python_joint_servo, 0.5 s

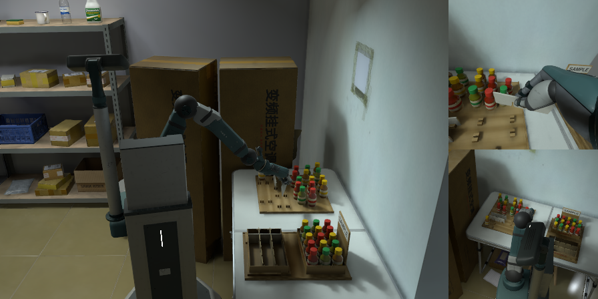R joints 95 20 119 -12 44, 42 -591 161, 38 -41 -83, -63 -77 10, 0, tips 14 39 125, 21 50 125, 4 54 124. Torso joints 468. Base. Camera -1513 -10 1063, 90 -17 -41, -19 -98 -2
arm.servo_j([1.659, 0.349, 2.078, -0.210, 0.770])
arm.gripper.move(0.000)
arm.move_thumb(0.014, 0.039, 0.125)
arm.move_index(0.021, 0.050, 0.125)
arm.move_middle(0.004, 0.054, 0.124)
torso.move(0.468)
base.move(0.000, 0.000, 0.000)

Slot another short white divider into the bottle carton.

arm.servo_j([1.674, 0.350, 2.075, -0.210, 0.767])
arm.move_thumb(0.017, 0.057, 0.118)
arm.move_index(0.020, 0.043, 0.122)
arm.move_middle(0.004, 0.051, 0.123)
